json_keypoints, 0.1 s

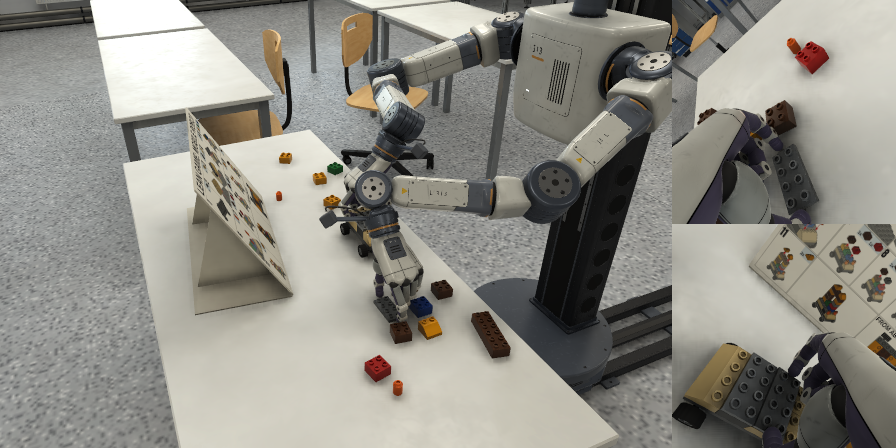R 604 14 817, -2 5 -100, 100 0 -2, 37, tips 16 11 111, 16 80 110, 7 45 64, -10 43 56, -22 42 51. L 674 261 771, 0 -1 -100, 2 -100 1, 44, tips 15 -7 120, 15 -87 121, 6 -44 74, -10 -40 66, -21 -39 59. Base. Camera 1066 959 1455, -32 -78 -53, -92 39 -2
{"right": {"points": [606.3, 7.6, 936.9, 576.0, 13.5, 817.5, 632.7, 13.6, 816.6], "thumb": [15.9, 10.8, 111.2], "index": [16.1, 80.3, 109.6], "middle": [6.9, 45.0, 63.6], "ring": [-9.8, 43.4, 56.0], "little": [-22.2, 42.2, 51.3]}, "left": {"points": [673.4, 262.4, 891.5, 674.5, 229.4, 771.8, 673.2, 293.3, 771.2], "thumb": [14.5, -6.5, 120.4], "index": [15.5, -87.3, 120.9], "middle": [6.2, -43.6, 74.2], "ring": [-10.1, -40.1, 65.9], "little": [-21.4, -39.1, 59.3]}, "base": [0.0, 0.0, 0.000]}

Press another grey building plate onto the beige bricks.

{"right": {"points": [607.0, 7.3, 915.5, 583.2, 12.6, 796.2, 624.9, 12.6, 795.1], "thumb": [16.8, 32.7, 107.0], "index": [18.4, 61.7, 104.3], "middle": [6.4, 45.0, 64.0], "ring": [-10.0, 42.9, 56.4], "little": [-22.0, 42.2, 51.4]}, "left": {"points": [675.2, 262.3, 890.1, 676.1, 229.3, 770.4, 674.8, 293.2, 769.8], "thumb": [14.8, -6.3, 119.5], "index": [15.6, -87.3, 120.9], "middle": [6.3, -43.7, 74.3], "ring": [-10.1, -40.1, 65.6], "little": [-21.1, -39.2, 59.4]}, "base": [-0.1, 0.0, 0.000]}
